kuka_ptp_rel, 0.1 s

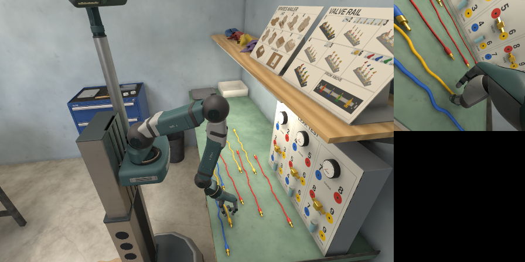R joints 16 60 136 -56 -25, 416 -105 28, 1 -27 -96, 100 6 0, 11, tips 16 29 124, 16 66 125, 6 44 74. Torso joints 780. Base. Camera 264 -769 909, 3 86 -52, 100 -7 -6

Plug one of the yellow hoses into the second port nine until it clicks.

PTP_REL {A1 0.03, A2 0.07, A3 0.00, A4 -0.07, A5 -0.03}
GRIP(0.0)
SET_thumb({thumb_x 0.1, thumb_y 1.9, thumb_z -0.8})
SET_index({index_x 0.2, index_y -2.3, index_z -0.9})
